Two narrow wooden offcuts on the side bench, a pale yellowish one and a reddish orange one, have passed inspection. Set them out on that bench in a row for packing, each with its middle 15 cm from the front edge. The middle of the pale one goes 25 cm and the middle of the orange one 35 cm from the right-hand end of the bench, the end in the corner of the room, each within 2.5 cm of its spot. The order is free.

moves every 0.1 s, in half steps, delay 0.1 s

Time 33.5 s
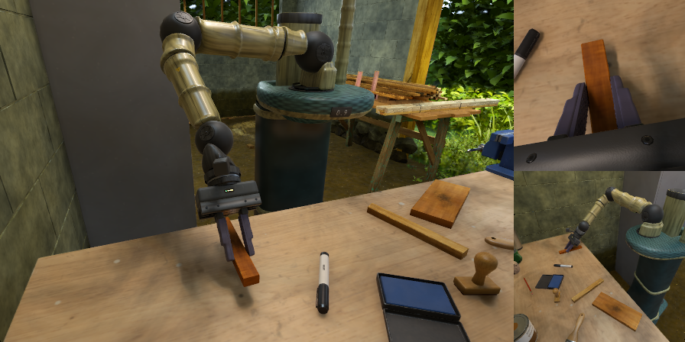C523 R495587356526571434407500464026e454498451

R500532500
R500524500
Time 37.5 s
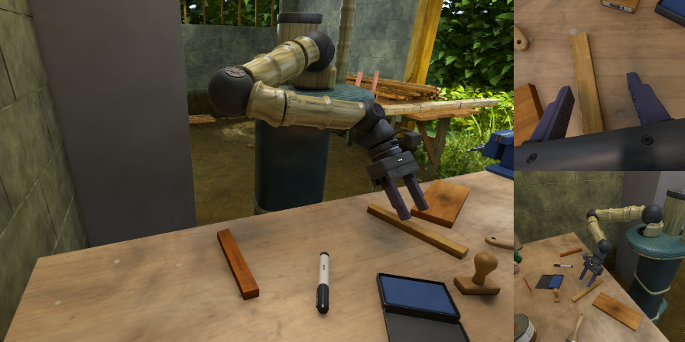C523 R589582389538575445418500443060e492525410

hold
hold
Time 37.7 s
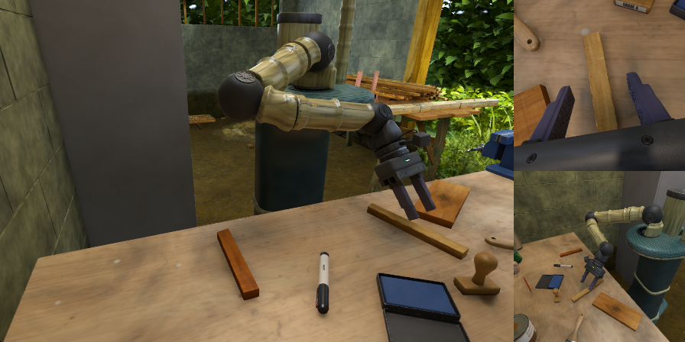C523 R591582390538575445418499443060e493526409

hold
R505512493
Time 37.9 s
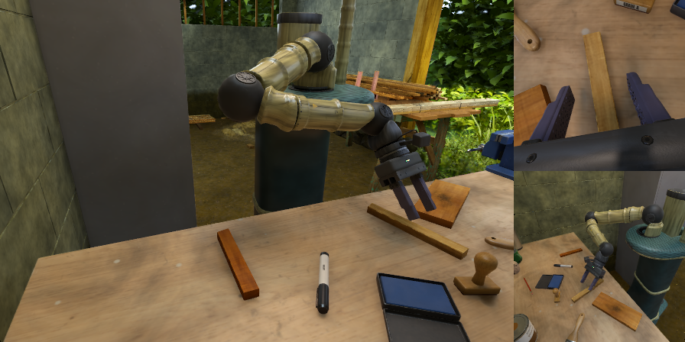C523 R591582390538575445418500443060e493526409

R508526487
R512538482
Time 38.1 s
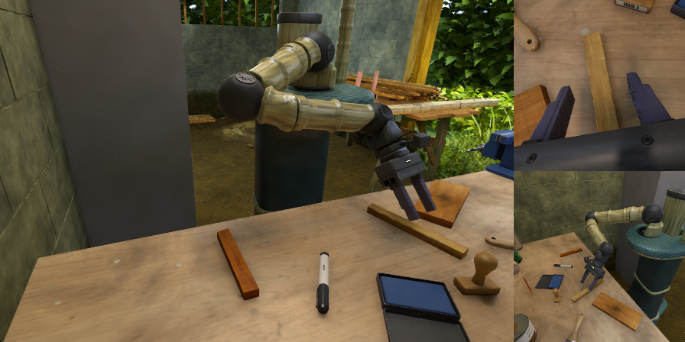C523 R592584389538575445418500443060e494527409

R512542482e510530503
R508534487e507530505
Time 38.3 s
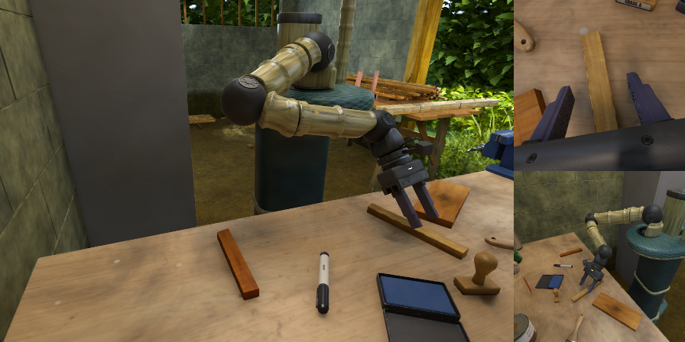C523 R593589387538575445418500443060e495531409

R505522493
R502510498
